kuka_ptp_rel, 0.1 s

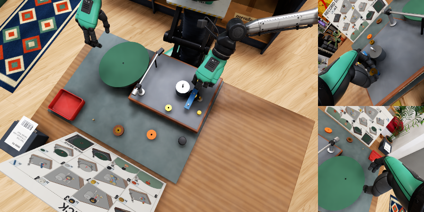R joints 103 75 -75 133 -108 86 -119, 442 -228 1050, -1 0 -100, 100 -8 -1, 48, tips 15 15 125, 24 79 126, 7 79 125, -10 40 66, -21 39 59. L joints 130 66 -126 139 -121 57 -114, 424 151 940, 1 0 -100, -96 27 -1, 15, tips 20 -29 124, 24 -60 126, 6 -57 125, -10 -43 56, -22 -42 51. Torso joints 230. Base. Camera 745 163 1588, -25 -18 -95, -40 92 -6

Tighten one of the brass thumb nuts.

R: GRIP(48.6)
L: GRIP(0.0)
L: SET_thumb({thumb_x 2.1, thumb_y 9.1, thumb_z 3.9})
L: SET_index({index_x 1.3, index_y -6.9, index_z 3.0})
L: SET_middle({middle_x -0.2, middle_y -3.1, middle_z 1.5})
